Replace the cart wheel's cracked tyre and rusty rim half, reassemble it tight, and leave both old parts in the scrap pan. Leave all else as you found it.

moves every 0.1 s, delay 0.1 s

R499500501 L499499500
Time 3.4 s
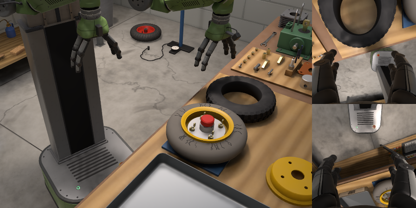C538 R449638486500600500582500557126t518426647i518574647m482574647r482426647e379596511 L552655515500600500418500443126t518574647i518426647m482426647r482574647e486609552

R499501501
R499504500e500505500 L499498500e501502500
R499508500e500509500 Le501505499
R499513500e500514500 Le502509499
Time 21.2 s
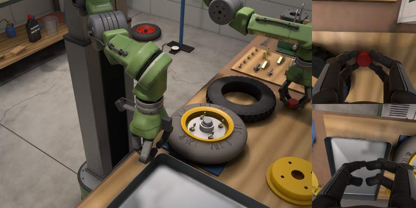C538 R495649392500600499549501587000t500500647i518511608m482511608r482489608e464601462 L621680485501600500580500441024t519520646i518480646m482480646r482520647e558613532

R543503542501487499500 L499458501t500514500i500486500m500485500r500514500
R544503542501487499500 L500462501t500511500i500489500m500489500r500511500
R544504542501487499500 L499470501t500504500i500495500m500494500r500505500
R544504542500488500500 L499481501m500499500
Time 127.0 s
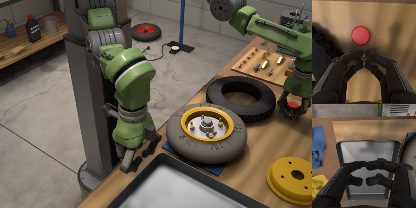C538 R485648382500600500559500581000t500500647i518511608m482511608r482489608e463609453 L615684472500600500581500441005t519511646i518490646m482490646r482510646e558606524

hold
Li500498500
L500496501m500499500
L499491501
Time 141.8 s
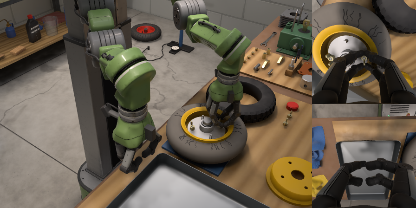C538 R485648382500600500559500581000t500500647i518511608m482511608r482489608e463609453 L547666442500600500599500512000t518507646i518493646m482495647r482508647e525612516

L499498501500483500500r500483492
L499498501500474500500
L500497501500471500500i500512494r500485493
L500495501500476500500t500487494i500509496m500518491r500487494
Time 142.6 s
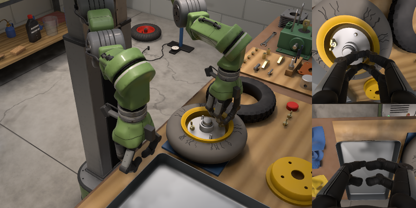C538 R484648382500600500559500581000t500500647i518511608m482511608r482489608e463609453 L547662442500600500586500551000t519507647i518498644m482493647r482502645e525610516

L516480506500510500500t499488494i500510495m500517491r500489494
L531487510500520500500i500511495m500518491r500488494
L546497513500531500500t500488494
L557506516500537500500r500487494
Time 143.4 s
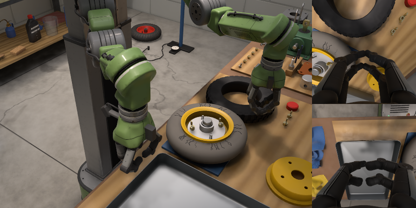C538 R485648382500600500559500581000t500500647i518511608m482511608r482489608e463609453 L581660450499600500598501478000t519508647i518497644m482493647r482504645e540607516

L543516513499533499500t500497498i500499500m500505497
L530523509499523499500
L518528506500511499500r500498499
L507533504500503499500
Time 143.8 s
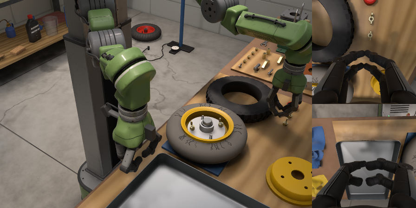C538 R485648382500600500559500581000t500500647i518511608m482511608r482489608e463609453 L597668454499600500581501442000t519508646i518495644m482494646r482506645e550605516

L502534502
L499531501
L499524501
L499515501
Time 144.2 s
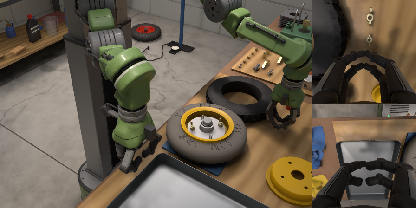C538 R485648382500600500559500581000t500500647i518511608m482511608r482489608e463609453 L598681455500600501581501441000t519508646i518495644m482494646r482506645e552603515

hold
Lm500504498
hold
hold
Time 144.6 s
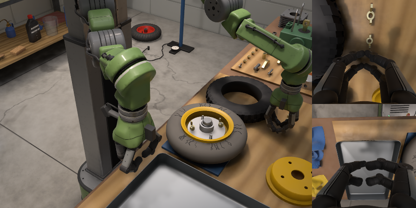C538 R485648382500600500559500581000t500500647i518511608m482511608r482489608e463609453 L598684455500600500581500441000t519508646i518495644m482494646r482506645e552603514

L499487502t500498499i500500501m500503499r500499500
L499474502t500502500i500495502m500497500r500504501
L499459502t500507500i500491502m500491500r500509501
L495451501500499500500t500508500i500490501m500490500r500510501
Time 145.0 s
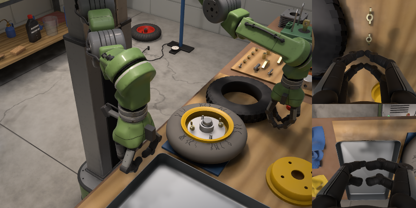C538 R485648382500600500559500581000t500500647i518511608m482511608r482489608e463609453 L598677455500600500581500441000t519509646i518493645m482492646r482508646e551604515

L480451496500492500500i500493501r500507501
L462459492500483501500e482504498
L446473488501477501500m500499500e475508497
L438485486501473501500
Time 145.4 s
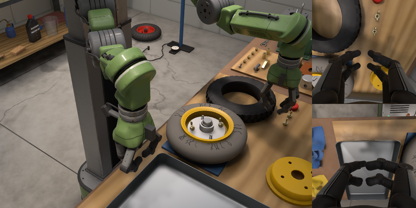C538 R485648382500600500559500581000t500500647i518511608m482511608r482489608e463609453 L585658452501600499591499458015t519516646i518484647m482484646r482516647e543607516

L434492484501471501500t500499500m500501500r500499500
L435493484500471501500
L440494486500474501500i500501500
L448495489500477501500m500501500
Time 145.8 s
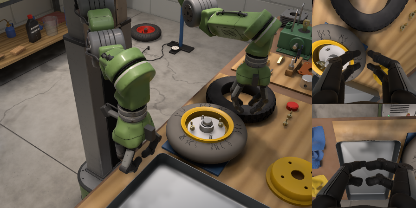C538 R484648382500600500559500581000t500500647i518511608m482511608r482489608e463609453 L562655446501600499600499492015t519515646i518484647m482484646r482516647e534609516

L460495492501482501500
L471496494500488501500
L484498497500494501500
hold
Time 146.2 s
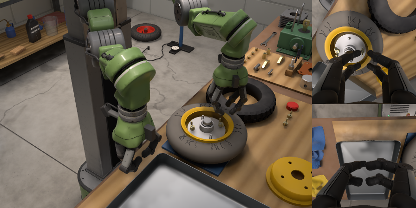C538 R485648382500600500559500581000t500500647i518511608m482511608r482489608e463609453 L547654442500600500599500514014t519515646i518485647m482485646r482515647e526608515

L500499502500499500500
hold
hold
L499499501
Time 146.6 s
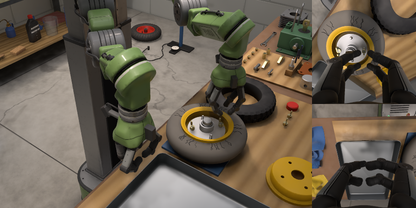C538 R485648382500600500559500581000t500500647i518511608m482511608r482489608e463609453 L547654442500600500599500516014t519515646i518485647m482485646r482515647e526608515

hold
hold
L500510501
L500520501
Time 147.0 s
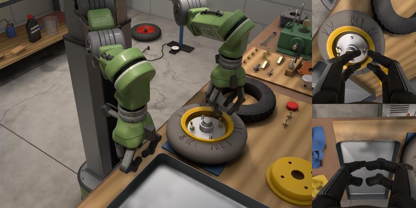C538 R485648382500600500559500581000t500500647i518511608m482511608r482489608e463609453 L547654442500600500599500516014t519515646i518485647m482485646r482515647e525608515

L500524502500499500500
L500520501
L499516502
L499512502
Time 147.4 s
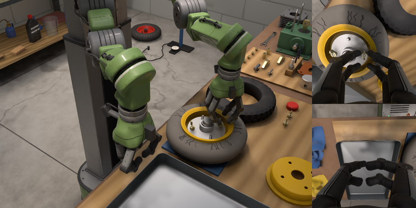C538 R485648382500600500559500581000t500500647i518511608m482511608r482489608e463609453 L547663442500600501599500517014t519515646i518485647m482485646r482515647e525611515

L500507502
L500502501
hold
hold
Lt500496500i500505500m500504500r500496500
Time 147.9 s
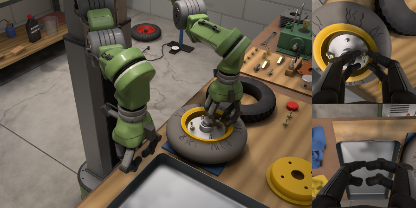C538 R485648382500600500559500581000t500500647i518511608m482511608r482489608e463609453 L547666442500600500599500517013t519515646i518485647m482485646r482514646e525612516

hold
Lt500496500i500505500m500504500r500496500
Lt500496500i500505500m500504500r500496500
Lt500496500i500505500m500504500r500496500
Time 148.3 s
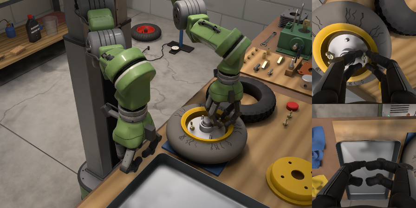C538 R485648382500600500559500581000t500500647i518511608m482511608r482489608e463609453 L547666442500600500599500517004t519511646i518490647m482489646r482511646e525612516

Lt500496500i500505500m500504500r500496500
Lt500501500i500501500m500504500r500499500
Lm500504500r500501500
Lt500495498i500508496m500505498r500493497
Lt500490496i500514493m500510494r500487494
hold
